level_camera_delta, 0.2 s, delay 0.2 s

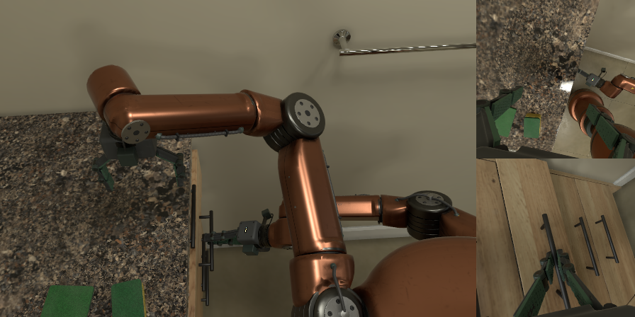R -122 1177 636, -85 48 23, 50 87 3, 11. L -227 763 547, 0 100 0, 100 0 4, 138. Camera 1215, -3 78 63, 100 4 0

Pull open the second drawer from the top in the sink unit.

R608501504499500500489 L500500500500500500500
